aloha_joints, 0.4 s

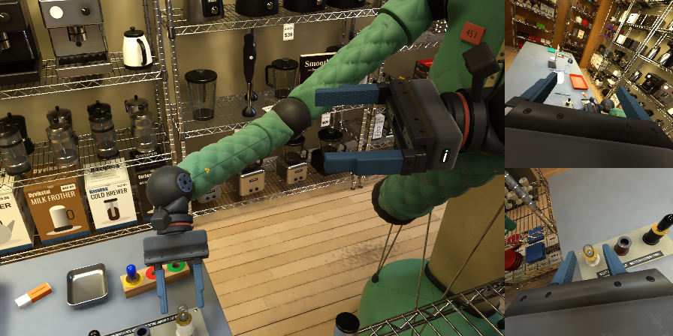R joints 53 5 -42 61 -109 63 -46, 1000 143 68, 21 75 -63, 96 -27 0, 50. L joints 46 -16 32 117 33 -95 148, 848 299 446, 86 -50 -7, -49 -86 16, 110. Torso joints 754. Camera 1118 628 661, -39 -74 -54, -89 46 0
[0.806, -0.274, 0.556, 2.046, 0.582, -1.650, 2.586, 1.00, 0.928, 0.094, -0.739, 1.067, -1.907, 1.091, -0.805, 0.46, 0.754]

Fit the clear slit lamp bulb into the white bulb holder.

[0.807, -0.274, 0.556, 2.045, 0.581, -1.650, 2.586, 1.00, 0.937, 0.172, -0.710, 1.210, -1.899, 1.175, -0.721, 0.52, 0.753]
